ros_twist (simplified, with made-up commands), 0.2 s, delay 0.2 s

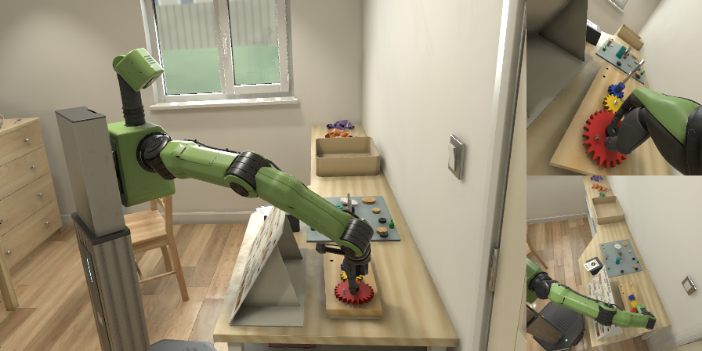R 356 -631 64, 0 0 -100, 77 64 0, 15, tips 14 27 124, 16 70 125, 7 45 64, -10 42 58. Base. Camera -389 -1362 737, 52 79 -32, 82 -57 -6

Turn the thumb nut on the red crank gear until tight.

twist: {linear: {x: 0.000, y: 0.000, z: 0.000}, angular: {x: 0.00, y: 0.00, z: 0.00}}
gripper: {position: 0.004}
thumb: {thumb_x: -0.019, thumb_y: 0.029, thumb_z: 0.001}
index: {index_x: 0.019, index_y: -0.027, index_z: 0.001}
middle: {middle_x: 0.000, middle_y: -0.005, middle_z: 0.008}
ring: {ring_x: 0.000, ring_y: 0.000, ring_z: 0.010}
cmd_vel: {linear: {x: 0.000, y: 0.000}, angular: {z: 0.00}}
